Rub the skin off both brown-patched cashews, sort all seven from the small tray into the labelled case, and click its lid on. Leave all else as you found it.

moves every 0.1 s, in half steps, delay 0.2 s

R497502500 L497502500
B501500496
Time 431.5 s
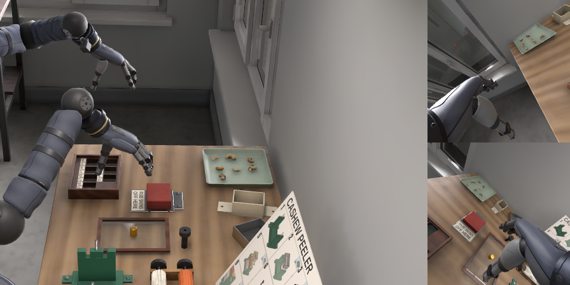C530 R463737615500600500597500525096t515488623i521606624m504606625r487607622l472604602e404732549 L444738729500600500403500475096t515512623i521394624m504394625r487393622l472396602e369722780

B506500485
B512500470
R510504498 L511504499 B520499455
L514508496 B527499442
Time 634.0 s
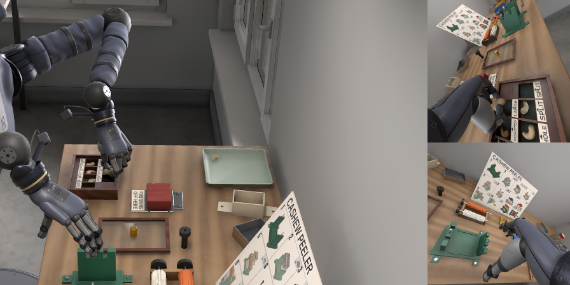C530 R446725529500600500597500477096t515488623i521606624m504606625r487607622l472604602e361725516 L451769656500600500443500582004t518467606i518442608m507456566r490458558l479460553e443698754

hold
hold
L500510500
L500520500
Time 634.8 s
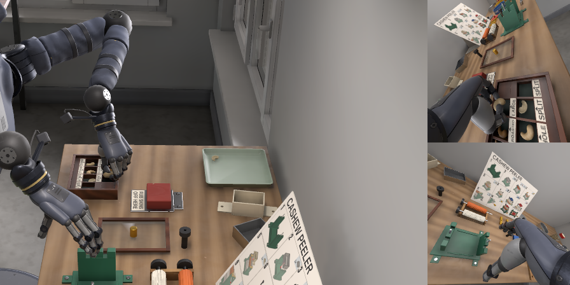C530 R446725529500600500597500477096t515488623i521606624m504606625r487607622l472604602e361725516 L451772656500600500443500582004t518467606i518442608m507456566r490458559l479460553e444700753

hold
L500500500
hold
hold
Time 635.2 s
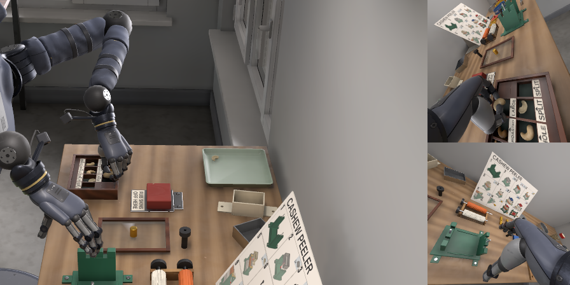C530 R446725529500600500597500477096t515488623i521606624m504606625r487607622l472604602e361725516 L451772656500600500443500582004t518467606i518442608m507456566r490458559l479460553e444700753

hold
hold
hold
Lt499500500i501504498r500500501l500500501
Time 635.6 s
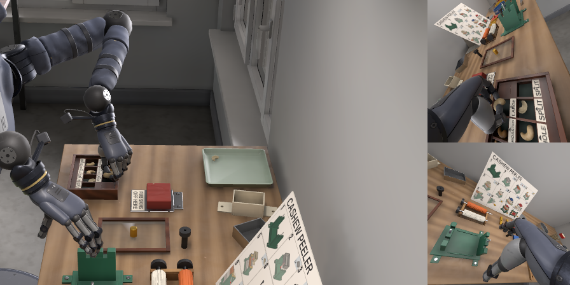C530 R446725529500600500597500477096t515488623i521606624m504606625r487607622l472604602e361725516 L451772656500600500443500582004t518467606i518442608m507456566r490458559l479460553e444700753

hold
hold
hold
hold
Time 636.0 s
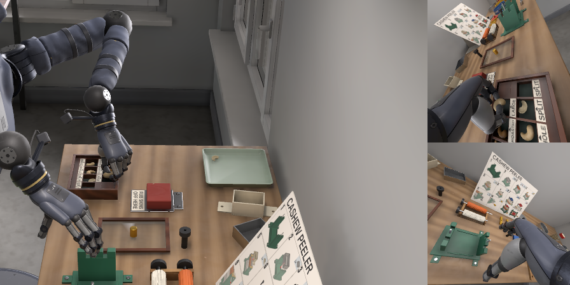C530 R446725529500600500597500477096t515488623i521606624m504606625r487607622l472604602e361725516 L451772656500600500443500582004t517468606i519442608m507456566r490458559l478460554e444700753

hold
hold
hold
hold
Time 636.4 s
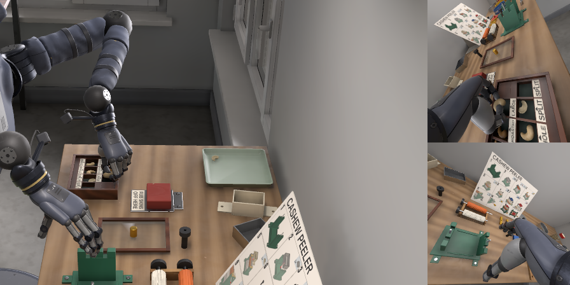C530 R446725529500600500597500477096t515488623i521606624m504606625r487607622l472604602e361725516 L451772656500600500443500582004t517468606i519442608m507456566r490458560l478460554e444700753

hold
hold
hold
hold
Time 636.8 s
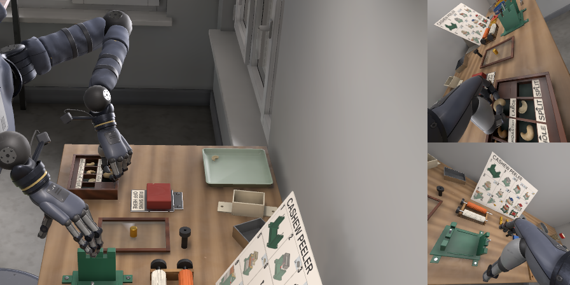C530 R446725529500600500597500477096t515488623i521606624m504606625r487607622l472604602e361725516 L451772656500600500443500582004t517468606i519442608m507456566r490458560l478460554e444700753

Lt500498499
hold
hold
hold
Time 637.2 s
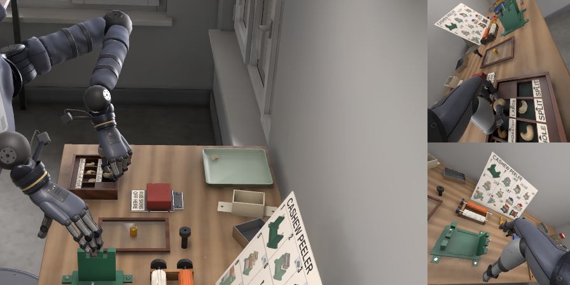C530 R446725529500600500597500477096t515488623i521606624m504606625r487607622l472604602e361725516 L451772656500600500443500582004t517468606i519442608m507456566r490458560l478460554e444700753

hold
hold
hold
hold
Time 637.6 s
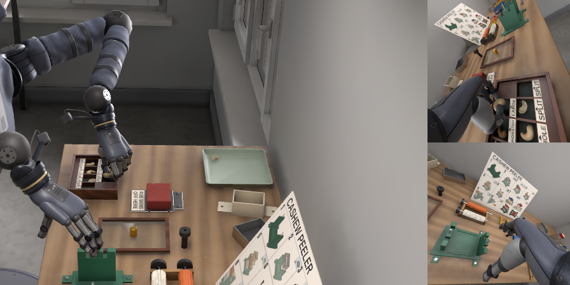C530 R446725529500600500597500477096t515488623i521606624m504606625r487607622l472604602e361725516 L451772656500600500443500582004t518467606i519442608m507456566r490458560l478460554e444700753

hold
hold
hold
hold
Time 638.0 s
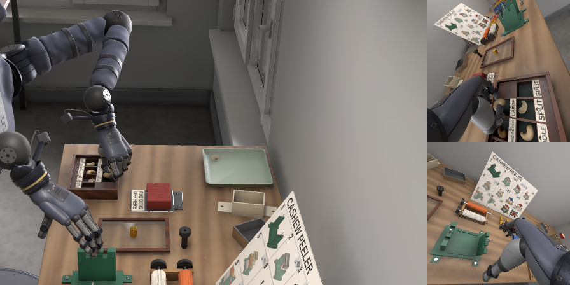C530 R446725529500600500597500477096t515488623i521606624m504606625r487607622l472604602e361725516 L451772656500600500443500582004t518467606i519442608m507456566r490458560l478460554e444700753

hold
hold
hold
hold
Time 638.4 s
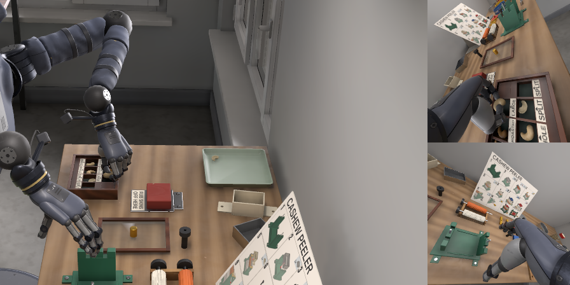C530 R446725529500600500597500477096t515488623i521606624m504606625r487607622l472604602e361725516 L451772656500600500443500582004t518467606i519442608m507456566r490458560l478460554e444700753

hold
hold
hold
hold
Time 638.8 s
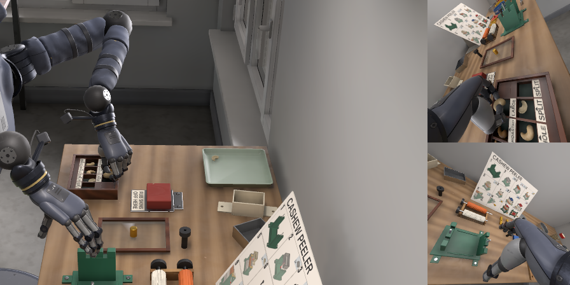C530 R446725529500600500597500477096t515488623i521606624m504606625r487607622l472604602e361725516 L451772656500600500443500582004t518467606i519442608m507456566r490458560l478460554e444700753

hold
hold
hold
hold
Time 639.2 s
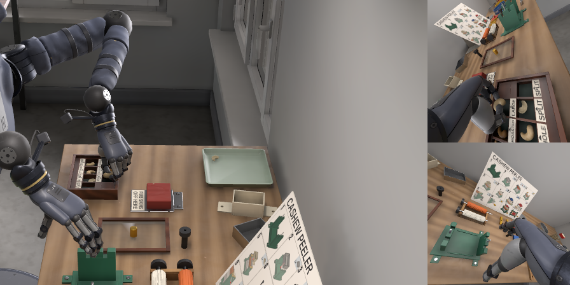C530 R446725529500600500597500477096t515488623i521606624m504606625r487607622l472604602e361725516 L451772656500600500443500582004t518467606i519442608m507456566r490458560l478460554e444700753

hold
hold
hold
hold
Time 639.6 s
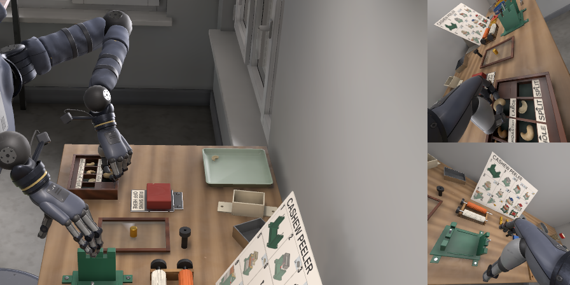C530 R446725529500600500597500477096t515488623i521606624m504606625r487607622l472604602e361725516 L451772656500600500443500582004t518467606i519442608m507456566r490458560l478460554e444700753

hold
hold
hold
hold
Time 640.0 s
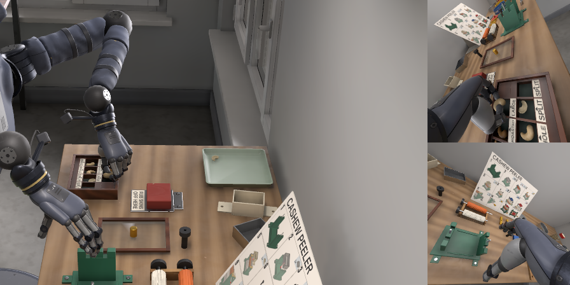C530 R446725529500600500597500477096t515488623i521606624m504606625r487607622l472604602e361725516 L451772656500600500443500582004t518467606i519442608m507456566r490458560l478460554e444700753

hold
Lt501498499i500502499
hold
hold
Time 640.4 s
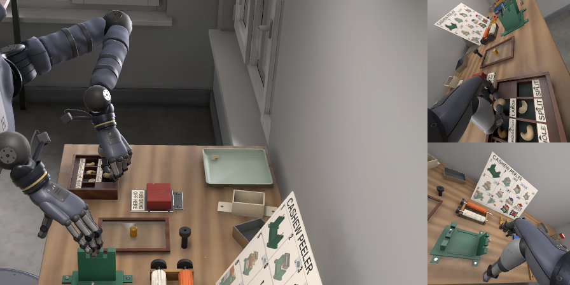C530 R446725529500600500597500477096t515488623i521606624m504606625r487607622l472604602e361725516 L451772656500600500443500582004t518467606i519442608m507456566r490458560l478460554e444700753

hold
hold
hold
hold
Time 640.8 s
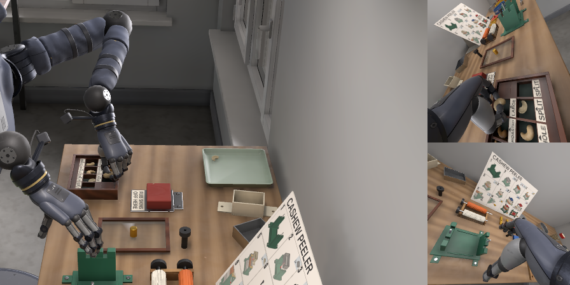C530 R446725529500600500597500477096t515488623i521606624m504606625r487607622l472604602e361725516 L451772656500600500443500582004t518467606i518441608m507456566r490458560l478460554e444700753

hold
hold
hold
hold
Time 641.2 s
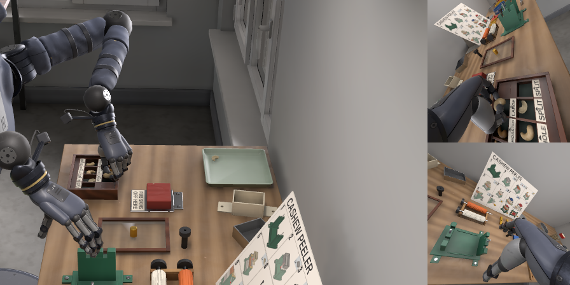C530 R446725529500600500597500477096t515488623i521606624m504606625r487607622l472604602e361725516 L451772656500600500443500582004t518467606i518441608m507456566r490458560l478460554e444700753

hold
hold
hold
hold
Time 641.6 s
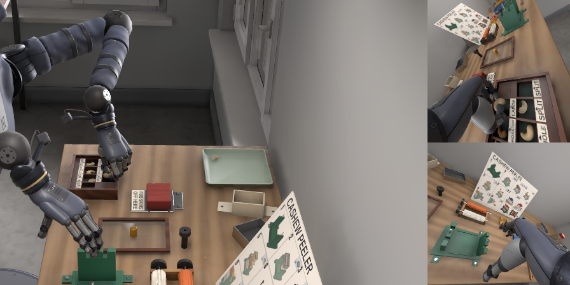C530 R446725529500600500597500477096t515488623i521606624m504606625r487607622l472604602e361725516 L451772656500600500443500582004t518467606i518441608m507456566r490458560l478460554e444700753

hold
hold
hold
hold
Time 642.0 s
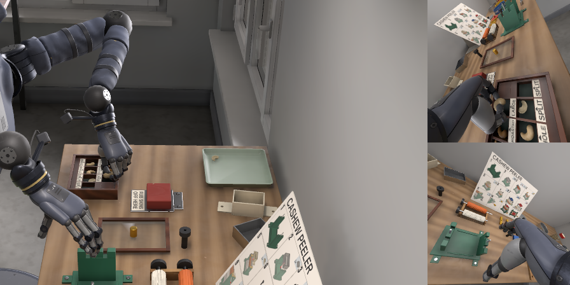C530 R446725529500600500597500477096t515488623i521606624m504606625r487607622l472604602e361725516 L451772656500600500443500582004t518467606i518441608m507456566r490458560l478460554e444700753

hold
hold
hold
hold
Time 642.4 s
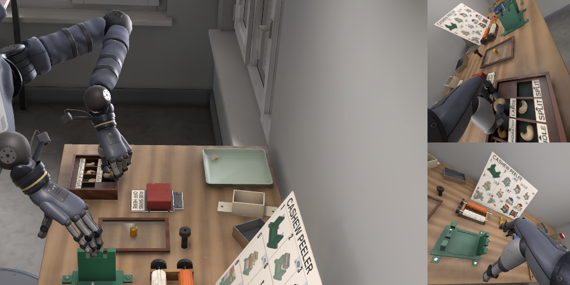C530 R446725529500600500597500477096t515488623i521606624m504606625r487607622l472604602e361725516 L451772656500600500443500582004t518467606i518441608m507456566r490458560l478460554e444700753

Lt499499499i501503499
hold
hold
hold
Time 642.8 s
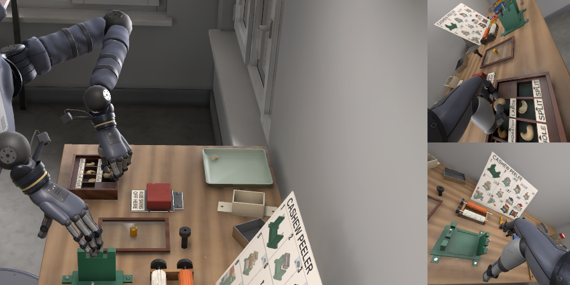C530 R446725529500600500597500477096t515488623i521606624m504606625r487607622l472604602e361725516 L451772656500600500443500582004t518467606i518441608m507456566r490458560l478460554e444700753

hold
hold
hold
hold
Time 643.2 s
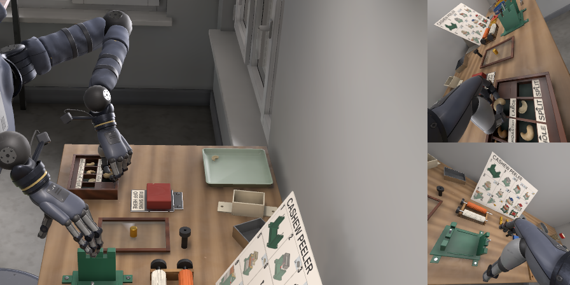C530 R446725529500600500597500477096t515488623i521606624m504606625r487607622l472604602e361725516 L451772656500600500443500582004t518467606i519441608m507456566r490458560l478460554e444700753

hold
hold
hold
hold
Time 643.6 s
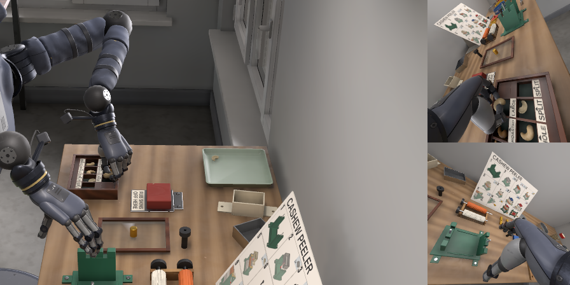C530 R446725529500600500597500477096t515488623i521606624m504606625r487607622l472604602e361725516 L451772656500600500443500582004t518467606i519441608m507456566r490458560l478460554e444700753

hold
hold
hold
hold
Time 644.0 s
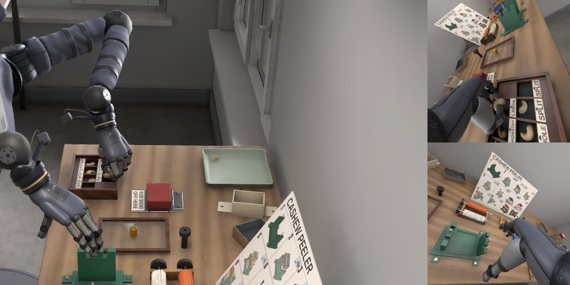C530 R446725529500600500597500477096t515488623i521606624m504606625r487607622l472604602e361725516 L451772656500600500443500582004t518467606i519441608m507456566r490458560l478460554e444700753

hold
hold
hold
hold
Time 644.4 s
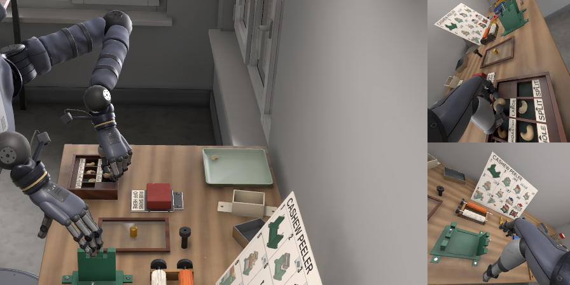C530 R446725529500600500597500477096t515488623i521606624m504606625r487607622l472604602e361725516 L451772656500600500443500582004t518467606i519441608m507456566r490458560l478460554e444700753

hold
hold
hold
hold
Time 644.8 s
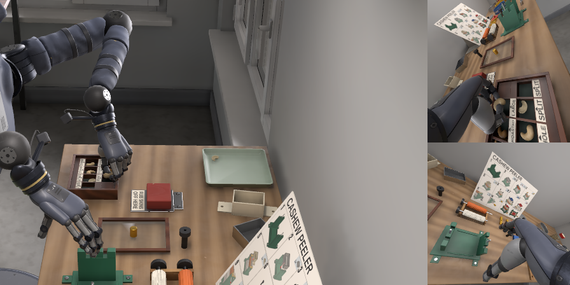C530 R446725529500600500597500477096t515488623i521606624m504606625r487607622l472604602e361725516 L451772656500600500443500582004t518467606i519441608m507456566r490458560l478460554e444700753

hold
hold
hold
hold
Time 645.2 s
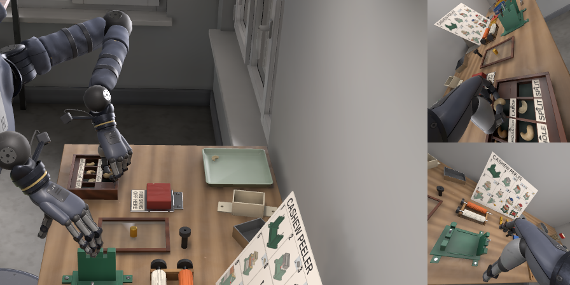C530 R446725529500600500597500477096t515488623i521606624m504606625r487607622l472604602e361725516 L451772656500600500443500582004t518467606i519441608m507456566r490458560l478460554e444700753

hold
hold
hold
hold
